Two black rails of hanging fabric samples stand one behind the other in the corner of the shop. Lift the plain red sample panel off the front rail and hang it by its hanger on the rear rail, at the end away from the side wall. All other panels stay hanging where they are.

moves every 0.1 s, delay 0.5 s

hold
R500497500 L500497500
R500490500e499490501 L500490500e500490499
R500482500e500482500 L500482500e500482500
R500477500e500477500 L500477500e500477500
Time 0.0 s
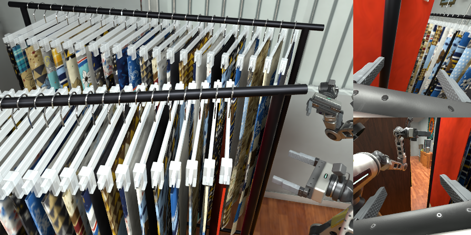C538 R644696494461507408410478537110e698756549 L575669408419507558558498581110e612733353

R500479500e500478500 L500478500e500478500
R500483500e503482498 L500483500e500484502
R500491500e503490498 L500491500e500492503
hold
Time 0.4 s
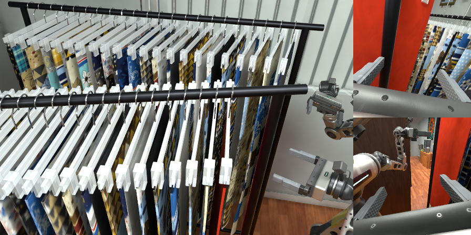C538 R644693494461507408410478537110e697755550 L575666408419507558558498581110e612731353

hold
L500500500
hold
hold
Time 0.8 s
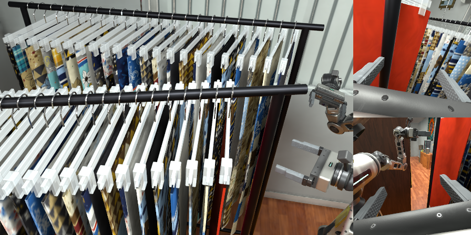C538 R644684494461507408410478537110e698746549 L575657408419507558558498581110e612722353

L501499501499500501500
L502498502499501502494
L504496505498503505500
R500500501 L506494508496504507489
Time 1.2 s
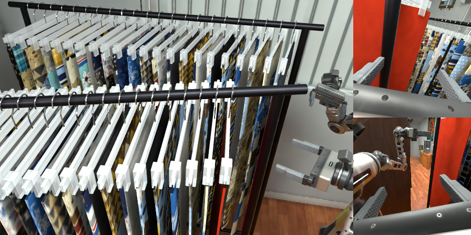C538 R644684493461507408410478537110e698745549 L575658408419507558558498581110e612722354

R501500502 L507492510494506510500
R501500502500501500500 L508489512493507513491
R501501502 L507488514493508515500
R500501502 L506488515494508515490
R500500503500501500500 L503487514495508516500
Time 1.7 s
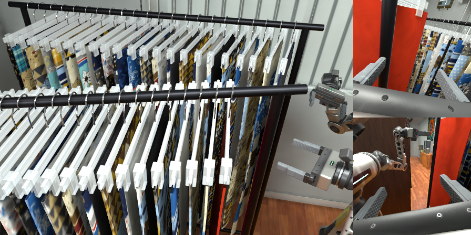C538 R644684494461507408410478537110e698745549 L576657409420505560560501580104e612722354

R500500504 L501487513496507517490
R501501504501501500500 L499488513496506518500
R501501504501501500500 L497488514497505518490
R501501504500501500500 L495488513498504518500
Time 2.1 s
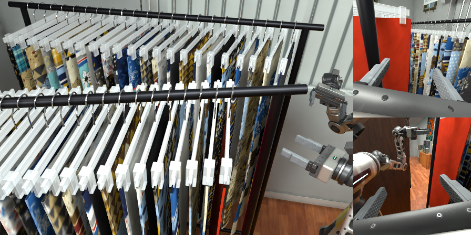C538 R644685494460507408410478537110e699745549 L579652414426497567565520573088e611722355

R501501504500502500500 L493488513498503519493
R501501505 L492489513498502519500
R501501506501502500500 L492489514499501519500
R501501506 L491489514500500519500
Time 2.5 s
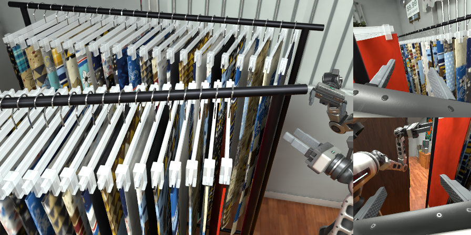C538 R644685496459507409410478538110e700745550 L580647420435485575565541564068e609724358

R502501506501502500500 L489489514500499519500
R502500506501502499500 L488490514501498519500
R502500507501502499500 L488490514502497519500
R501500508501502500500 L488490515502496518500
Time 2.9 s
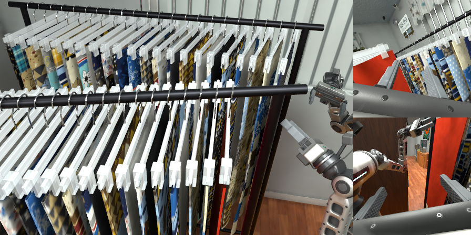C538 R645685498457508410411477540110e701745550 L577642426445471578554560559051e608727362

R501500508501503500500 L488490516503495518500
R502500507 L488490516503493518500
R502500506501502500500 L488491516504492517500
R502500506501502499500 L488491516505491516500
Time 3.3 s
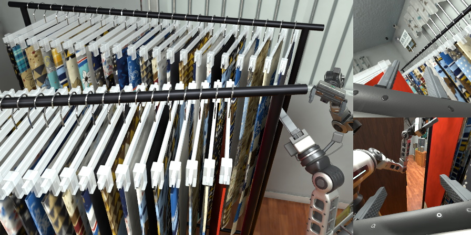C538 R646686500455509411412477542110e703745551 L573637432454457578534572560051e606730368

R502500506501502499500 L488491517505490515500
R502500506501502500500 L488491517506490514500
R501499505501502500500 L488491517507489514500
R501499505502502500500 L489491516508489513500
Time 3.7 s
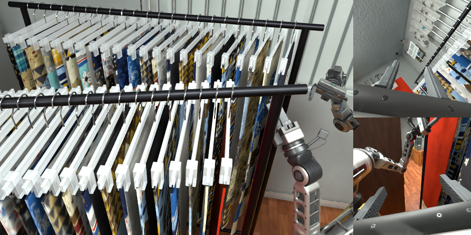C538 R646685504452510413414477545110e705744552 L568633439462443573509576565051e603731375

R501499505 L489492516509489512500
R501499504501501499500 L488493516511489511500
R501500503501501499500 L488493515513490510500
R501500503501501500500 L490494514513490508500
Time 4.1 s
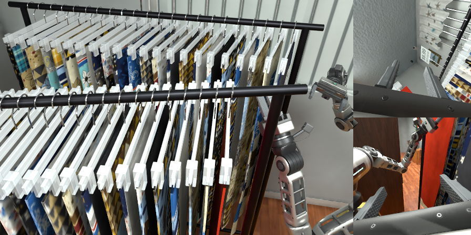C538 R647686506449512415415477547110e707743553 L562629446467429563483570570051e600731384

R501500503501501500500 L491494512514490507500
R501499503 L491495511514490507500
R501499502500501500500 L490495510514489507500
R500500501500501500500 L490496507514489506500
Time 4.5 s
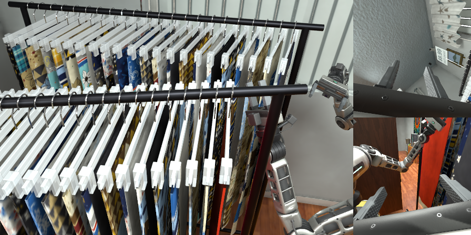C538 R648685508447514416416476549110e708742554 L557625453472416547459554573051e598730392

R500500501 L491496505514488505500
L491496503514487504500
L490496501513487503500
L490497499512486502500
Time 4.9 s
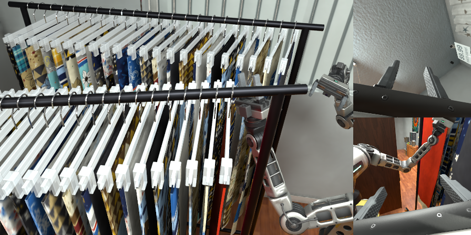C538 R648685509446515417417476550110e709741555 L553623459478406525443533575051e596727406

L491497498512485501500
L492497497512485500500
L492497496512486500500
L493498495512486499500
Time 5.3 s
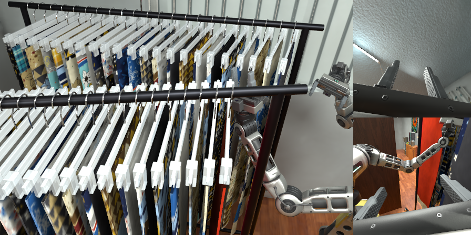C538 R648685510445515418417476551110e709741555 L549621461483401501428513568051e596722420

L494498493511485497500e500473514
L495498493510485496500
R500500500 L495498492510486495500
L497499494509488495500
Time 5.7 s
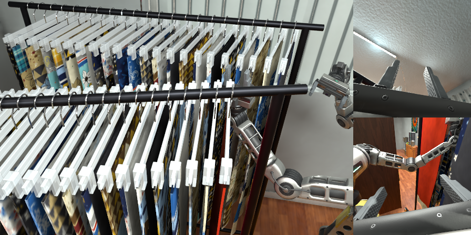C538 R648685510445515418417476550110e709741555 L545620461488403480414500552051e597713430

L498499495507491496500
L498499496504494497500
R500500500 L499499497502496498500
L499500498501498499500
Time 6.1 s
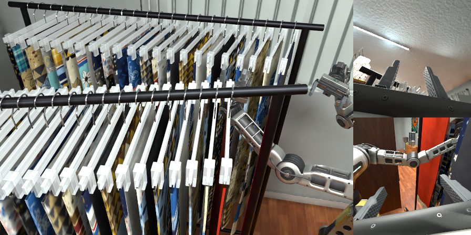C538 R648685510445515418417476550110e709742555 L543619458491408463405496531051e597701437

L500500499501499500500
hold
hold
L499500497
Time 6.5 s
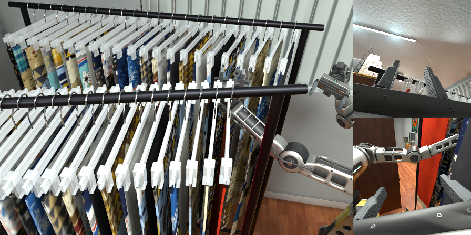C538 R648685510445515418417476550110e709741555 L542619456492413452402499517051e599693441

L499499494500500500497
L498499487
L497499483500500500497
L496501482
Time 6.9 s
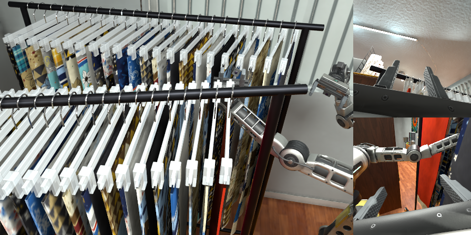C538 R648685510445515418417476550110e709742555 L542619455493413451401500515051e599691441

L496502483
L497505486
L497507490
L498508494
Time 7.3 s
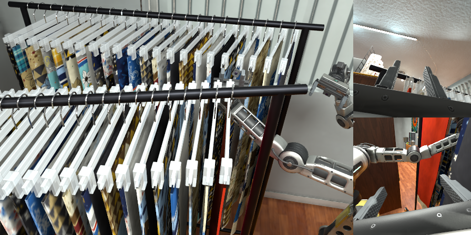C538 R648685510445515418417476550110e709742555 L541618453493413451401500515048e598694439

L499506496500500500497
hold
hold
hold
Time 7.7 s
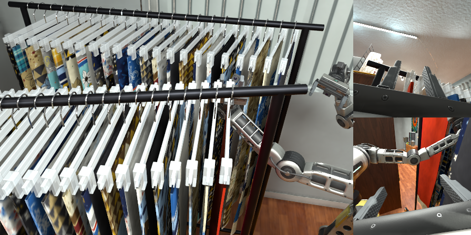C538 R648685510445515418417476550110e709742555 L540619445493413451401500515045e596700435

L500500500500500500460
L500500500500500500460
L500500500500500500490
L500500500500500500490
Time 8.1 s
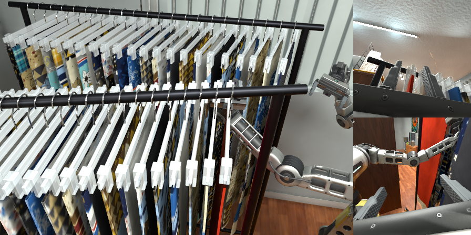C538 R648685510445515418417476550110e709742555 L539622444492413451401500515042e596703434

L500500500500500500490
L500500500500500500490
L500499501
L501498502
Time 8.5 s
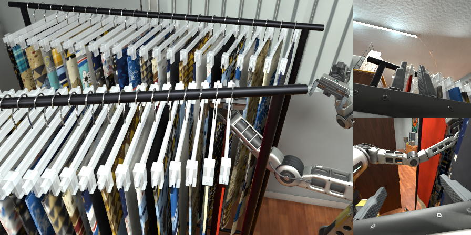C538 R648685510445515418417476550110e709742555 L539622443492413451401500515024e596702434

L501496505
L502493507
L501490508
L500487505496501501500
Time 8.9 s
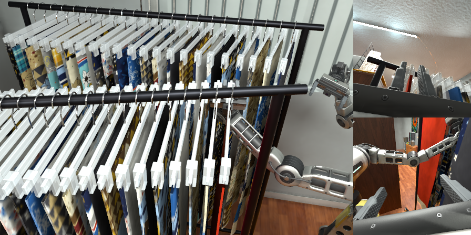C538 R648685510445515418417476550110e709742555 L539622443492413451401500515024e596702434

L500486504494501501500
L500488503
L499492503493500501500
hold
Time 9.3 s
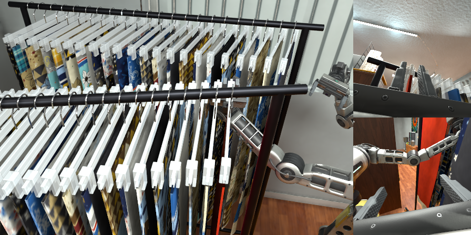C538 R648685510445515418417476550110e709742555 L539621445492415449401500515024e596700435

hold
hold
L501497501
hold
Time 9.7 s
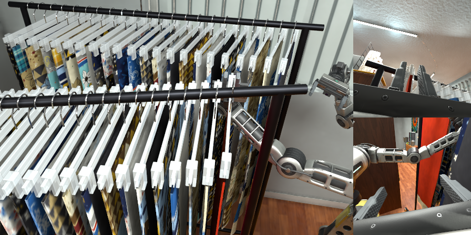C538 R648685510445515418417476550110e709741555 L539616446492414450401500516024e596696436

hold
L501495503
L502494507498499501500
L504493513
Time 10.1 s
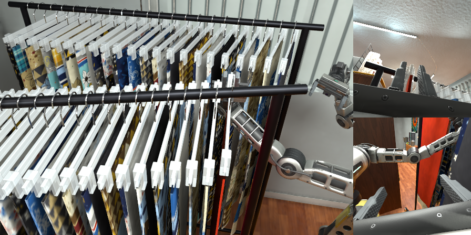C538 R648685510445515418417476550110e709741555 L539616446492414450401500516024e596696436

L507493518498499500500
L508493521496500500500
L509497521494501501500
L510503512494502501500
